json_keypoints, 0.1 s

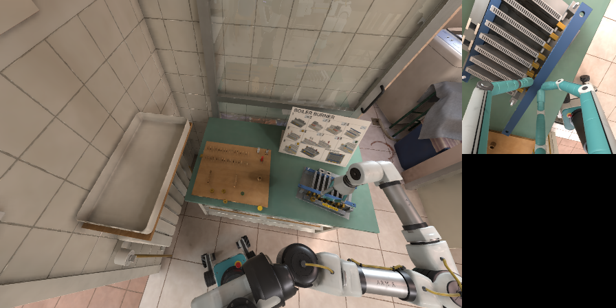R 223 -579 115, 0 1 -100, -73 69 0, 12, tips 0 -18 199, 5 8 196, -6 8 196. Base. Camera 155 -36 991, 47 -18 -86, -36 -93 -1
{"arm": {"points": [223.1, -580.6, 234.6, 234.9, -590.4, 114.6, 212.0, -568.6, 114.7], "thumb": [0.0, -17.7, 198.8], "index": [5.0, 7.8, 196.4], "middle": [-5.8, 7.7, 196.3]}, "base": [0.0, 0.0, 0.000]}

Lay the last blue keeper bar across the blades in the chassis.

{"arm": {"points": [207.7, -604.0, 203.3, 214.8, -610.9, 83.3, 200.6, -596.8, 83.3], "thumb": [0.0, -0.4, 193.0], "index": [-3.1, -3.8, 192.0], "middle": [2.2, -3.0, 192.0]}, "base": [0.0, -0.2, 0.000]}
